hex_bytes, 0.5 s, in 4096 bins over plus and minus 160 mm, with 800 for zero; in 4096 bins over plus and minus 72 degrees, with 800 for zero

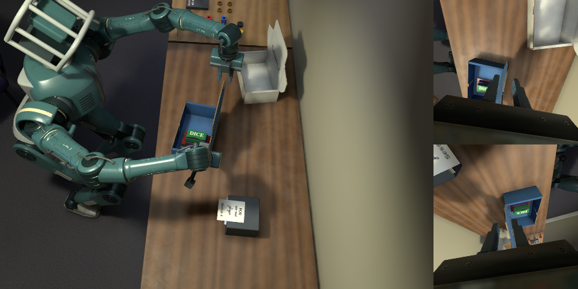R 32 1167 672, 12 84 53, -98 1 20, 28. L 98 1152 994, 0 100 0, 98 0 -20, 28. Base. Camera 1374, 5 85 52, 100 -6 0

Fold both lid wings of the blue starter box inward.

7F67F3A527F77FF807BE58078159AE800800800BEE800800800
